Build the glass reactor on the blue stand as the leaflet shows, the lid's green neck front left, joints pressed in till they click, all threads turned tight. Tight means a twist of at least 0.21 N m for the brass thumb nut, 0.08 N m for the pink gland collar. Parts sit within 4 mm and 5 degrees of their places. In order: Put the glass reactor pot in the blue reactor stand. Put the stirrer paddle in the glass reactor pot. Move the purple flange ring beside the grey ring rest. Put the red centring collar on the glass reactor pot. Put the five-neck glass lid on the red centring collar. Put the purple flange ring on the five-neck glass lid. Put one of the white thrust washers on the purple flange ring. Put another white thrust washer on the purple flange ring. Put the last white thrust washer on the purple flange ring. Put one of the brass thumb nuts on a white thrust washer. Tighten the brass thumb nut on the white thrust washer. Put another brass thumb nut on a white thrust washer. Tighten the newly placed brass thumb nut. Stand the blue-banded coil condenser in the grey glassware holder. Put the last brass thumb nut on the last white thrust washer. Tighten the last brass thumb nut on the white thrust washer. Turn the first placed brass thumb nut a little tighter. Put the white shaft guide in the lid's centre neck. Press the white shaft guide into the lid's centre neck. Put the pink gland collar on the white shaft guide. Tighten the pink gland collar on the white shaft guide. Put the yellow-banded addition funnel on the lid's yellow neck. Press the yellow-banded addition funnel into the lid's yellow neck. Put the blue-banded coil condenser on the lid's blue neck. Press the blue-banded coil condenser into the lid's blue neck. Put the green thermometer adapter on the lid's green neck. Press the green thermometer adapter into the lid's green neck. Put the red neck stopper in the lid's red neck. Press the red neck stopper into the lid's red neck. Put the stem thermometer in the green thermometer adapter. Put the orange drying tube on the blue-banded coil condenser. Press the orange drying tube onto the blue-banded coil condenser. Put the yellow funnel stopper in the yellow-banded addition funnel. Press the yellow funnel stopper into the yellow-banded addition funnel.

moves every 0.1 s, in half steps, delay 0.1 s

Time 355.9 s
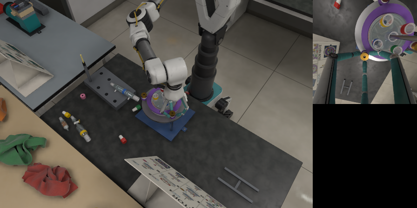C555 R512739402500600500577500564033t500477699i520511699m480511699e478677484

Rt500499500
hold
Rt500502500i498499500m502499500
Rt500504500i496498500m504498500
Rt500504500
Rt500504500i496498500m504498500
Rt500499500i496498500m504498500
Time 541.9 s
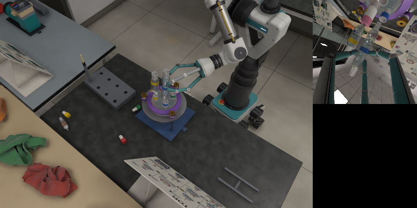C555 R507702413409522464537500407033t500468701i517507699m484508700e542620491

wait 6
R504496499
hold
hold
R505498497501500498500
R505500495502500493500
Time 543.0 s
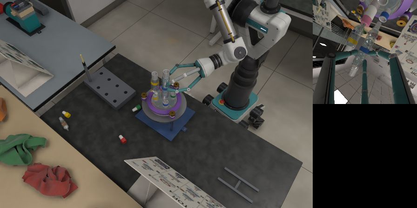C555 R507702412410523464538500407033t500468701i517507699m484508700e542619491

R505500497
hold
R504498499
R504498499
hold
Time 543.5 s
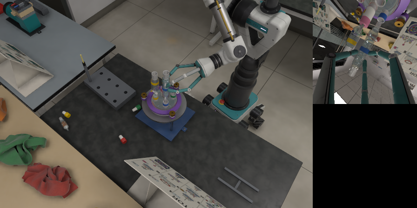C555 R507702412410526464538500407033t500468701i517507699m484508700e541619492

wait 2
R502502500
R502508500502500500500
R502514500
R502518501
R504524501
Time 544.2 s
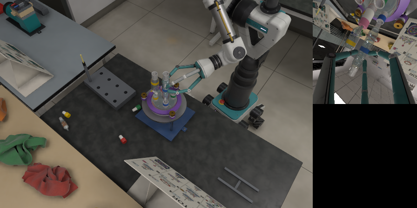C555 R507705412411526464538501407033t500468701i517507699m484508700e541620491

R504526501
R504526499
R504520499
R504514499
hold
